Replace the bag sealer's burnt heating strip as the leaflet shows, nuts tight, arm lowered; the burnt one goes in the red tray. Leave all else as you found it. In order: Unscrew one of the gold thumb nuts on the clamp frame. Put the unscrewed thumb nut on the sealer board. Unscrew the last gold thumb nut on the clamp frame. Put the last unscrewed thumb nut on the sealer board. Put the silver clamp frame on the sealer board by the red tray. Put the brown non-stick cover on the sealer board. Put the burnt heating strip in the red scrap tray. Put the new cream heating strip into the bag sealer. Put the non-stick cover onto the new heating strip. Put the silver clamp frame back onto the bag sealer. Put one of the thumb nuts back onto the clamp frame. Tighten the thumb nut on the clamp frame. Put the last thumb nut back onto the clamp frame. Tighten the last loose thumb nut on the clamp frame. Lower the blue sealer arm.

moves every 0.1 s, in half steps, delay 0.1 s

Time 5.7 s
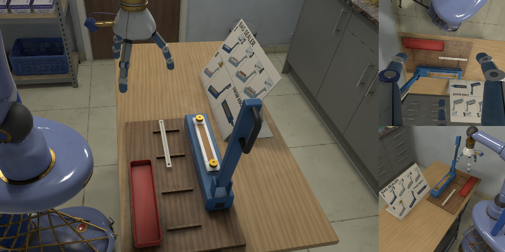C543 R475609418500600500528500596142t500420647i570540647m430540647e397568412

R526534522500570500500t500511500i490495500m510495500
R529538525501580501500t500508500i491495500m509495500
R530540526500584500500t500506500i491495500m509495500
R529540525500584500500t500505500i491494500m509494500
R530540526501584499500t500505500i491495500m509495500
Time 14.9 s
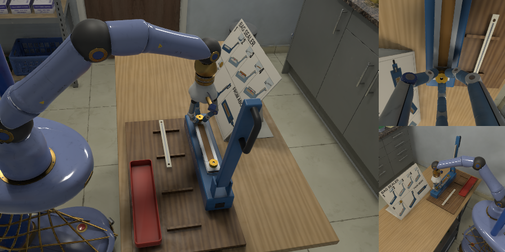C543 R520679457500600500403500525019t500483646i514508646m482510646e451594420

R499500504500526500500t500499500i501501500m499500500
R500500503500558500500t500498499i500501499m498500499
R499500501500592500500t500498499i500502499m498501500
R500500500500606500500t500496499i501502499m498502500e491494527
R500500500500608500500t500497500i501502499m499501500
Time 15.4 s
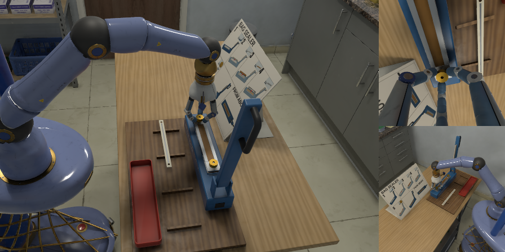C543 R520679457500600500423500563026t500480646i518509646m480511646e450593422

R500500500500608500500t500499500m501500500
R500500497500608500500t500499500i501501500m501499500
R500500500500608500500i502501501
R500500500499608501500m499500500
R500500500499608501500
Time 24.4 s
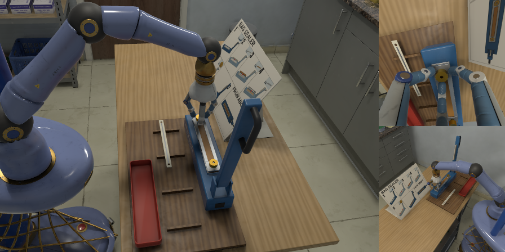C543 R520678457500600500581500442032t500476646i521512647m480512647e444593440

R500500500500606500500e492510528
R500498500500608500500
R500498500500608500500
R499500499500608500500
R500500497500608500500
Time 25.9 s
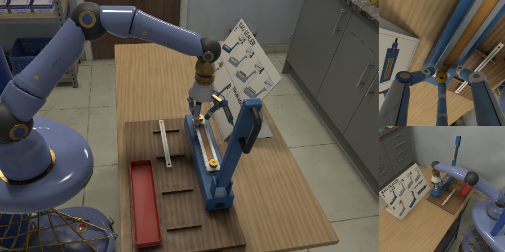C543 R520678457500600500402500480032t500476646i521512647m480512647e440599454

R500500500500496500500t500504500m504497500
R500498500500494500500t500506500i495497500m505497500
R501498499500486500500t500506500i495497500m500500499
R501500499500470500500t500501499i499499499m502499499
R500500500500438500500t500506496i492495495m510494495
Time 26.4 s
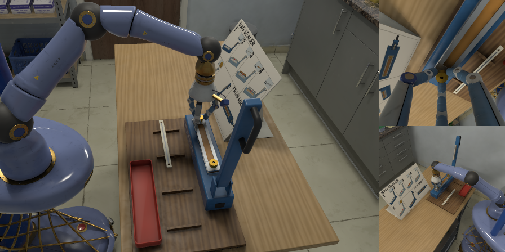C543 R520678457500600500404500474022t500482647i516510647m482510647e441599453

R500500500500410500500t500510494i487491491m518491491
R499500499500396500500t500512494i485490491m519491490
R499498499500392500500t500513494i484490491m520491490e503490483
R499498499500392500500t500515493i482489490m521490489
R499498499500392500500t500516492i481489489m522490488
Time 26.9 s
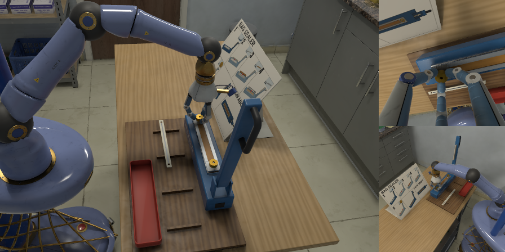C543 R520679457500600500453500412020t500482646i514508646m483509646e442596449

R499498499501392501500
R499498499501392501500
R500498497500394500500
R500498497500394500500
R500498497500394500500
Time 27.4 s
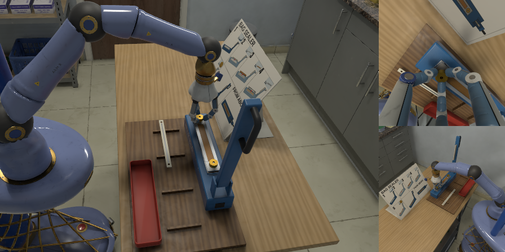C543 R520678458500600500550500414019t500482646i515508646m484509646e443594443

R500498497501392501500
R500498497501392501500
R500498497500394500500i480490488m520489489
R500498497500394500500e504496484
R500498497500392500500
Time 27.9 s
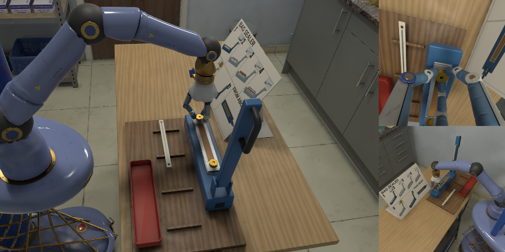C543 R520678458500600500600500497019t500482646i515508646m484509646e445593436

R500500497500392500500
R500500497500392500500
R500498497501394501500
R501498499501394501500
R501500499500392500500
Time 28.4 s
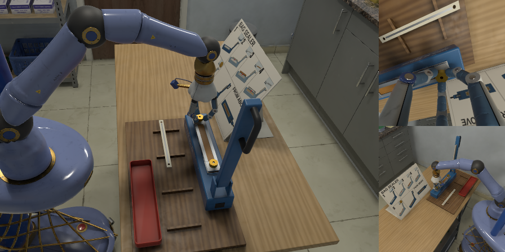C543 R520678458500600500555500583019t500482646i515508646m484509646e446592431

R501500499500392500500
R501498499500392500500
R501498499500392500500
R501500499500394500500
R501500499500394500500e505504486
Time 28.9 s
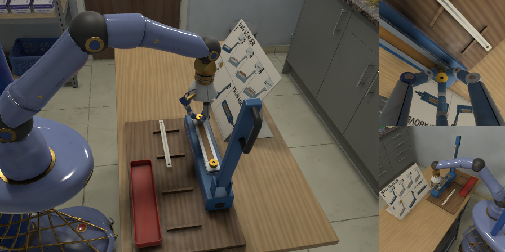C543 R520678457500600500458500591019t500483646i515508646m484509647e449592425

R500498500500392500500
R501498501500400500500
R500500500501438501500
R500500500500478500500
Rt500512494i482491490m517490490
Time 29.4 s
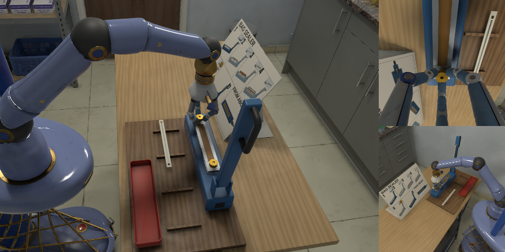C543 R520678457500600500404500526019t500483646i515509646m484509647e451594421

Rt500510496i485493492m514491492
Rt500508497i489495495m511493495
R500498500500502500500t500503499i496498498m504498498
R500500500500506500500t500500499i501500500m500501500
R500500500500514500500t500499500i501500500m499501500
R499500501500526500500t500498500i501501500m499500500
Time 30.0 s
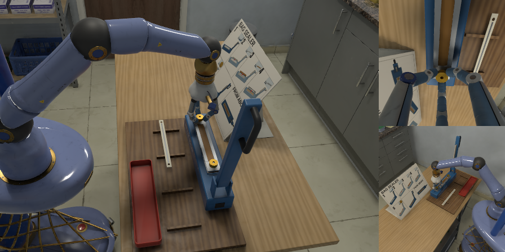C543 R520678457500600499404500527022t500482646i516509647m483510647e451594421

R500500500500558500500t500498500i501501500m498500500
R500500500500590500500t500497499i502502499m497501499
R500498500500604500500
R500498500500608500500t500499500i502502500m498501500
R500500500500608500500t500499500i502501500
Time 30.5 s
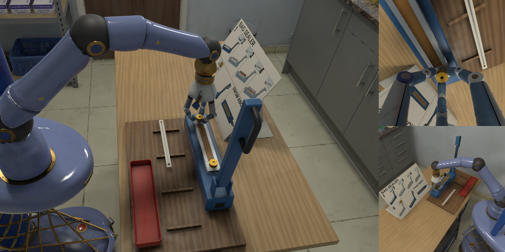C543 R520678457500600500437500578028t500478646i518511646m480511646e449593424

R500500500500608500500t500499501
R500500500500608500500
R500500500499608501500
R500500500499608501500t500499500
R500500500499608499500
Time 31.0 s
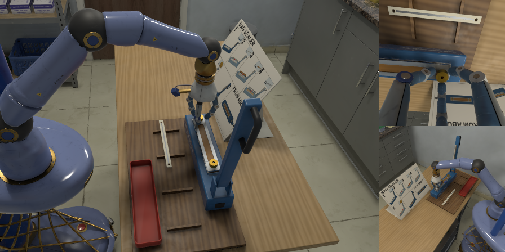C543 R520678457500600500534500594031t500477647i520512646m479512647e447592429

R499498499499608499500
R499498499500608500500e491502527
R501500499500606500500
R500500500500606500500
R500500500500608500500
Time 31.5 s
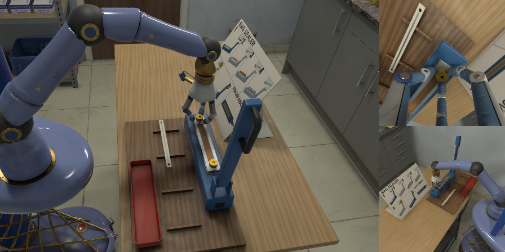C543 R520678457500600500598500520032t500476646i520512646m479512647e445593436

R500500500500608500500
R500498500500608500500
R500498500499608499500
R500500500499608499500
R500500500500606500500
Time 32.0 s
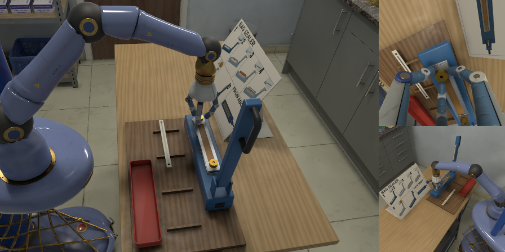C543 R520678457500600500568500427032t500476646i520512646m479512647e443594441

R499500499500608500500
R499500499500608500500
R500500500500608500500
R501498499500608500500e493512530
R500498500499606499500
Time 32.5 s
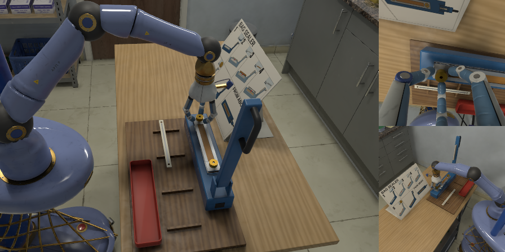C543 R520678457500600500473500404032t500476646i520512646m479512647e442595447

R500500500497608500500
R500500500500608500500
R500500500500600500500
R500500500500562500500
R501500499500522500500
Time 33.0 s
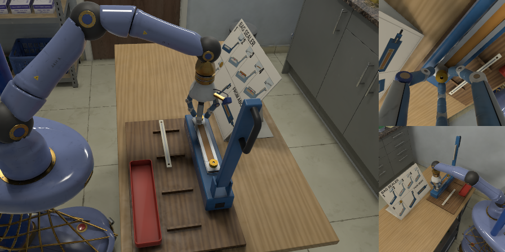C543 R520678457500600500404500471032t500476646i520512646m479512647e440599454

hold
hold
R499500501500496500500t500502500i498499500m503499500
Rt500505500i496498500m505497500
R500498500500496500500
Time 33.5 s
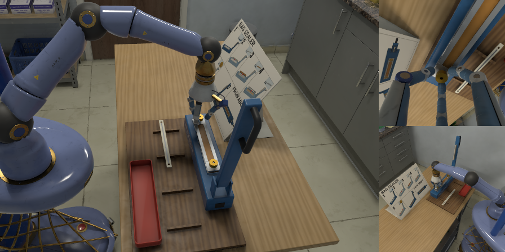C543 R520678457500600500402500479031t500476646i520512646m479512647e440599454

R500498500500492500500t500505500i496498500m505497499
R501500499500484500500t500505500i496498500m501500499
R501500499500472500500t500499500i496498500
R500500500500440500500t500503498i497498498m506497497
R499500499500410500500t500508496i491493494m515492493
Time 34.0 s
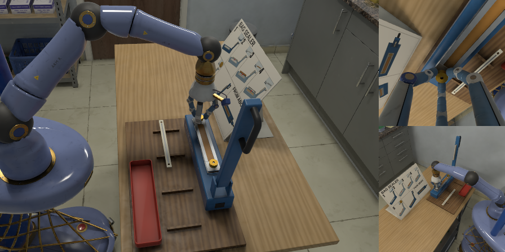C543 R520678457500600500406500467023t500481647i515510647m481510647e441599453

R500500500500396500500t500513495i487490492m519490491
R500498500500392500500t500514494i485490491m520490490
R500498500500392500500t500515493i483490490m520490489
R500498497500394500500t500516492i482489489m521489488
R500498497501394501500
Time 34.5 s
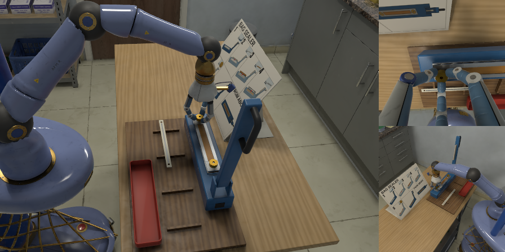C543 R520678458500600500472500404020t500482646i515509646m484509646e442596447

R500498497501392501500
R500498497500392500500e504494484
R499498499500394500500
R500498497500394500500
R500498497501392501500
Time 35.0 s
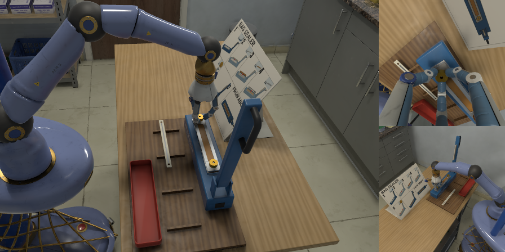C543 R520678458500600500566500425019t500482646i515508646m484509646e443594442

R500498497501392501500
R500498497500392500500i481490489m519488489
R500498497500392500500
R500500497500394500500
R500500497501394501500
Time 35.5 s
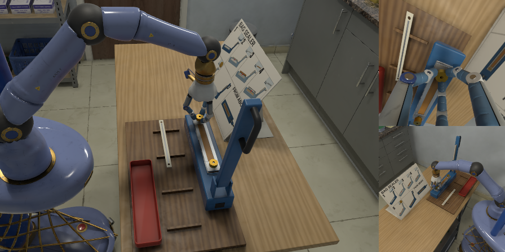C543 R520678458500600500598500518019t500482646i515508646m485509646e445592435

R500498497501392501500
R500500497500392500500
R500500497500394500500
R501498499500394500500e505502486
R501500499501394501500
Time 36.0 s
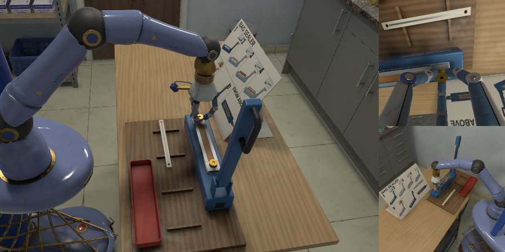C543 R520678457500600500537500593019t500482646i515509646m485509646e447592429

R501500499500394500500
R501500499500392500500
R500498500500392500500
R500500500501392501500
R500500500501392501500
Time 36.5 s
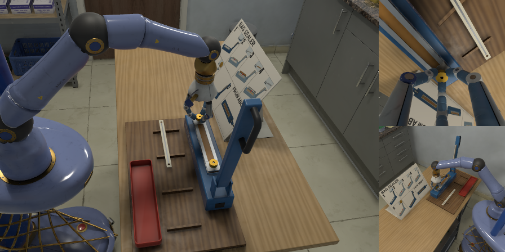C543 R520678457500600500441500581019t500482646i515509646m484509647e449593424

R500498500501400499500
R500500500501438499500
hold
Rt500513494i484491491m516489491
Rt500511495i487493493m513491493
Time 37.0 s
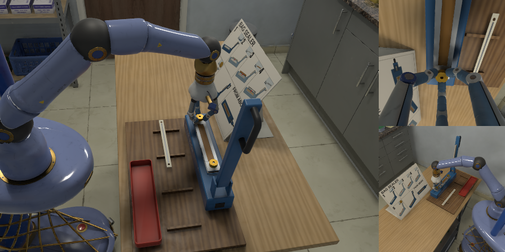C543 R520678457500600500403500525019t500483646i515509646m484509647e451594420

Rt500508496i490494495m510493495
R500500500500502500500t500503499i496498499m504497499
R500500500500504500500t500499500i501500500m500501500
R500500500500512500500t500499500i501501500m499501500
R500500500500526500500t500499499i501501499m499501499
R500500500499558501500t500498499i501501499m498500499
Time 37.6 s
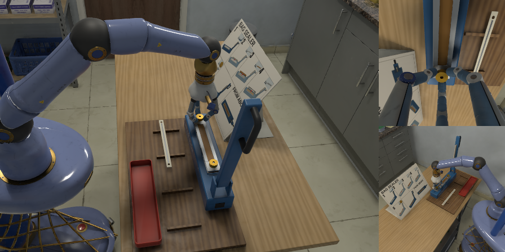C543 R520678457500600500404500529023t500480647i517509646m483510647e451593420

R500500500499588501500t500496500i503502500m497501500
R500500500500602500500m497501500
R500498500499606499500t500499500
R500498500499606499500t500499500
R500500500500606500500
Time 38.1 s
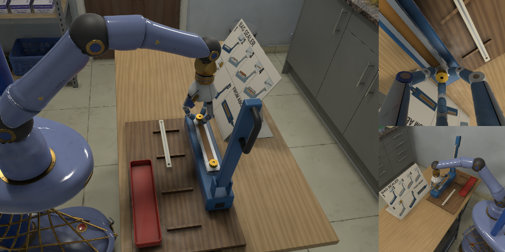C543 R520678457500600500453500588030t500477646i520511646m480512647e449593424

R501500499500604500500e492498526
R501500499500604500500
R500498500500606500500
R499498499499606501500
R500500500499606501500
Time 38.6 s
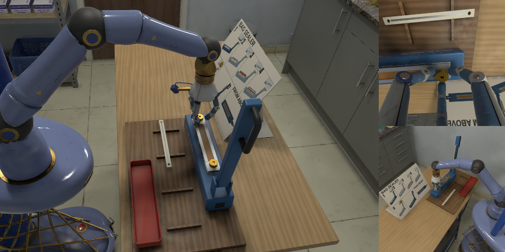C543 R520678457500600500549500587031t500476646i520511646m479512647e447592431

R500502500500606500500
R500500500500606500500
R500498500500604500500
R500500500499604499500
R499500499499606499500
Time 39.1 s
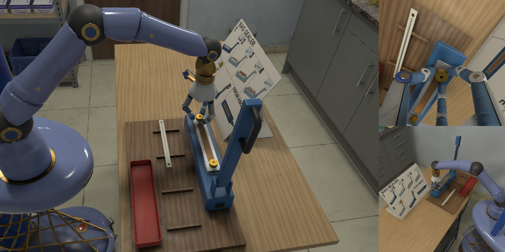C543 R520678457500600500600500506031t500476646i520511646m479512647e445593436

R499498499500606500500
R500498500500598500500
R500500500500560500500
R500500500500520500500
hold
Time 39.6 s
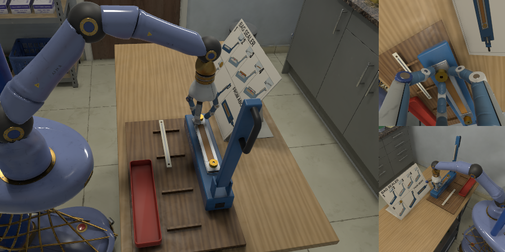C543 R520678457500600500569500428031t500476646i520511646m479512647e444593440

hold
Rt500502501i498499501m503499500
R500500500500496500500t500504501i496498501m505497500
R500500500500494500500t500505500i496498500
R500500500500494500500t500506500i495497500m505497500e497500506
R499500499500486500500t500501500i495497500m505497500e499500504
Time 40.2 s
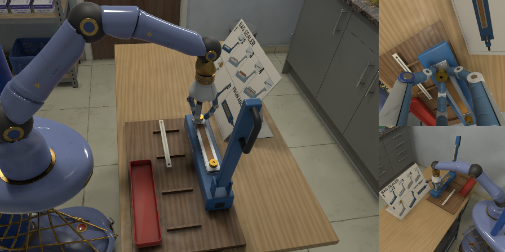C543 R520678457500600500570500429024t500479647i517510647m483510647e444593440

R499500499500472500500t500502499i498499499m502499499
R501500499500440500500t500508496i491494494m510494494
R500500500500410500500t500514493i484490489m516491490
R500498500500398500500i484490491
R500498500500396500500t500515493i483489490m517491490
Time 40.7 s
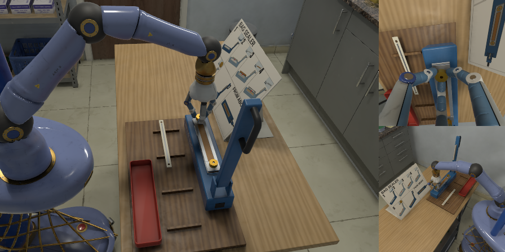C543 R520678457500600500594500466020t500481647i515509646m485508646e444593439

R499498499500396500500t500516493i481488489m519490489
R499498499501396501500t500516492i480487488m520490488
R500498500501396501500m520489488
R500498500500396500500
R499498499500396500500
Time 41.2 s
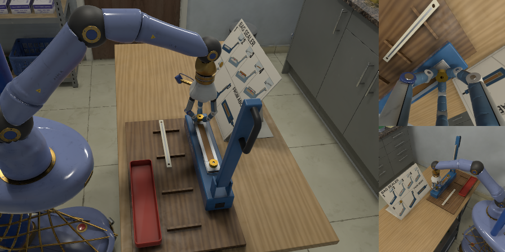C543 R520678457500600500580500559019t500482646i515509646m485509646e446592433

R499498499501394501500
R499498499501394501500
R499498499500396500500e504500487
R499498499500396500500
R499498499500396500500
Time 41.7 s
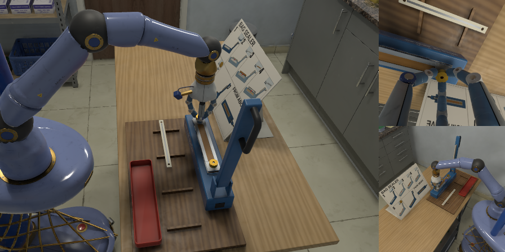C543 R520678457500600500494500600019t500482646i515509646m485509646e448592427

R501498499501396499500
R500498500500396500500
R499498499500396500500
R500500500501402501500
R500496500501438501500
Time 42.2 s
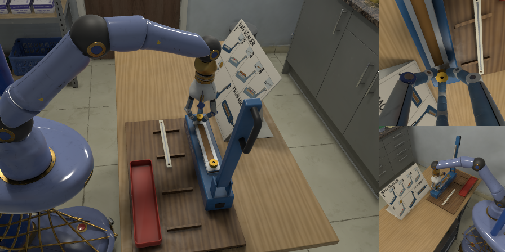C543 R520678457500600500414500550019t500482646i516509646m486509646e450593422

R500494500
R499490499
R499486499
R500484500
R500482500
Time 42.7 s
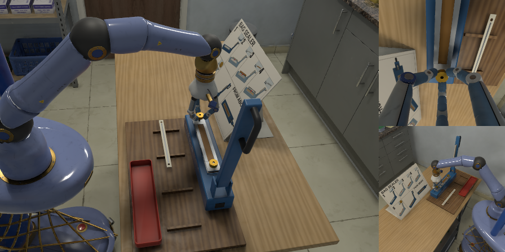C543 R520676457500600500403500525019t500482646i516509646m486509646e450593420

R500482500t500513494i482489489m516490490
R500484500t500510496i485491492m513491493
R500488500
R500492500t500511495
hold
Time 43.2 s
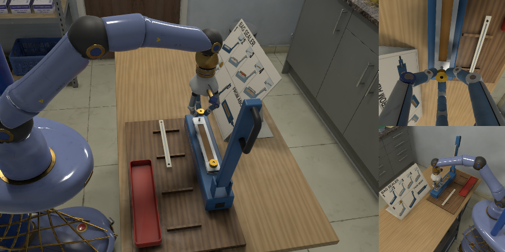C543 R520672457500600500403500525020t500481647i516509646m485509646e450592420

hold
hold
R486500497500522500500
R470502496499548499500
R453504494499574499500t500512494i484490491m514492492
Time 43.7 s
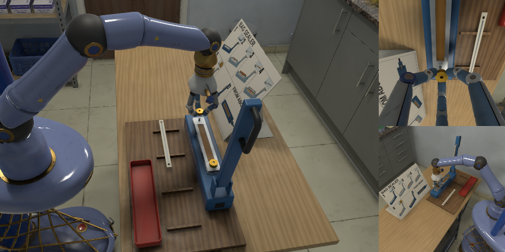C543 R518672457500600500407500536020t500481647i516509646m485509646e449591420

R442506494500592500500t500514493i482489489m516491490
R438510493501602501500t500515493i480488488m518489489
R438514493499604501500t500516492i479488487m519489489
R440518493499604501500
R442522494500604500500
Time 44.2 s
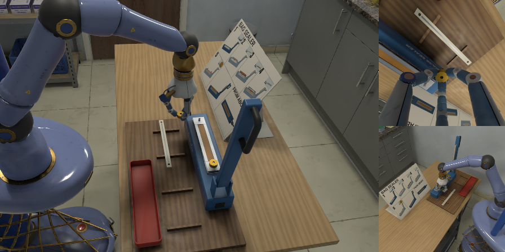C543 R502675455501600500470500595019t500482646i516509646m486509646e436582422

R445528494500606500500
R446532492500606503500
R446534492500604503500
R446534492499604501500
R446534492499604501500e472492517
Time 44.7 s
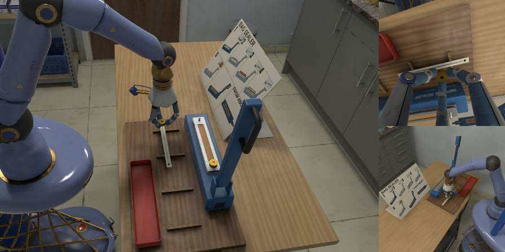C543 R487684453500600500564500577019t500482646i515509646m486509646e426577424

R449532492500602500500
R455532495500594500500
R462532496500580500500
R476532496499548501500
R489528497
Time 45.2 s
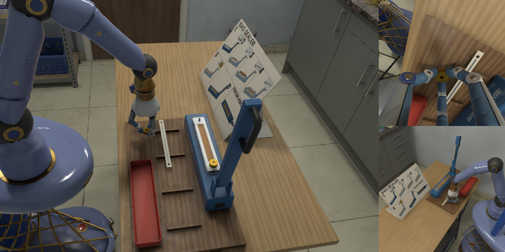C543 R475693452500600500600500504019t500482646i515509646m486509646e420575428

R497526500500502500500
R500522500
R500512500
hold
hold
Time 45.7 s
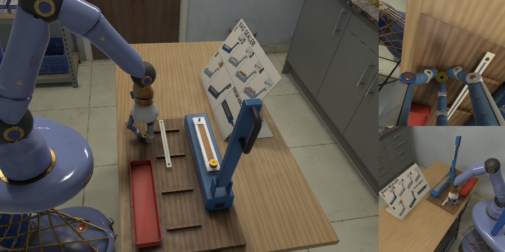C543 R474699452500600500600500501019t500482646i515509646m486509646e423577430

hold
Rt500508496i489493494m509494495
Rt500501500i499500500m501500500
R500498500t500499500i501500500m499500500
Rt500499500i501501500m499501500
Rt500498499i501501499m499501499
Rt500498499i502501499m498501499
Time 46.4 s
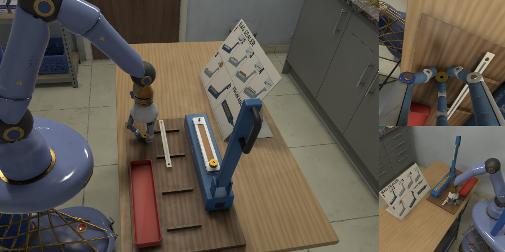C543 R474698452500600500600500501024t500480647i517510647m484510647e423576430

Rt500494500i506503500m494503500
Rt500495500i505503500
hold
Rt500499500
hold
